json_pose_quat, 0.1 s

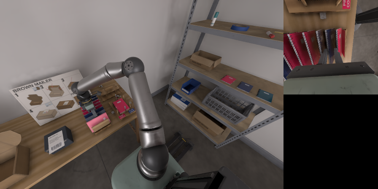R 500 147 895, -21 0 -98, -98 0 21, 22. Base. Camera -4 102 1489, 55 -42 -72, -60 -80 0
{"arm": {"position": [0.500, 0.147, 0.895], "rotation": [0.075, 0.702, -0.704, -0.075], "gripper": 0.022}, "base": [0.000, 0.000, 0.000]}

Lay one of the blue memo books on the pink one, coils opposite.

{"arm": {"position": [0.500, 0.147, 0.896], "gripper": 0.014}}
